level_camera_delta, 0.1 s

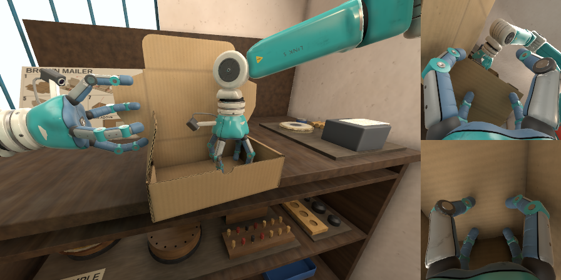R 47 189 341, 1 100 1, 57 -1 82, 66, tips 0 -40 123, 38 0 123, 0 40 123, -40 0 123. L -133 51 263, 91 -7 41, 0 -99 -17, 97, tips 0 56 123, 56 0 123, 0 -54 123, -56 0 123. Base. Head -5 21. Camera 204, 0 35 94, 100 0 0

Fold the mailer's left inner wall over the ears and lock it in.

R503515501500500500501t500499500i508500502m500501500r509500500 L494519501517493510505t500500500i500500500m500494500r500500500
